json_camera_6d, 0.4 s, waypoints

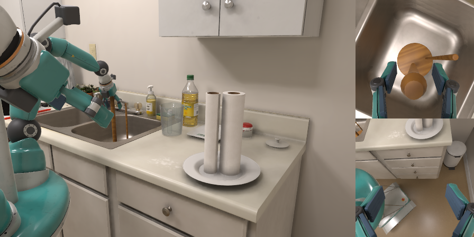R -152 -10 442, 32 44 84, 85 26 -46, 96. L -337 -66 1432, 10 72 68, 98 6 -20, 60. Camera 449, 0 -96 -27
{"right": {"position": [-0.152, -0.010, 0.442], "rotation": [0.422, -0.858, 0.292, 0.850, 0.262, -0.457], "gripper": 0.096}, "left": {"position": [-0.337, -0.066, 1.432], "rotation": [0.182, -0.688, 0.703, 0.979, 0.057, -0.198], "gripper": 0.060}}

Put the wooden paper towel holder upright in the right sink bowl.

{"right": {"position": [-0.152, -0.010, 0.442], "rotation": [0.422, -0.858, 0.292, 0.850, 0.262, -0.457], "gripper": 0.096}, "left": {"position": [-0.342, -0.107, 1.394], "rotation": [0.182, -0.689, 0.702, 0.979, 0.057, -0.198], "gripper": 0.060}}
